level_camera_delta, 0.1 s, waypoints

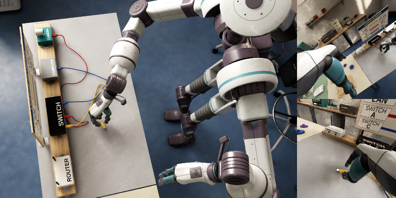R -36 1676 517, 17 93 -33, -92 3 -40, 10, tips 21 37 153, 23 79 155, 9 54 93. L 269 1185 176, 0 100 0, 99 0 13, 119, tips 21 14 152, 30 -130 154, 6 -130 154. Base. Camera 1711, 12 92 36, 99 -12 0

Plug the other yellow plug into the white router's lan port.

R501513497500500500501t501499500i500501500m500501500 L501499500500500500500 B500500500
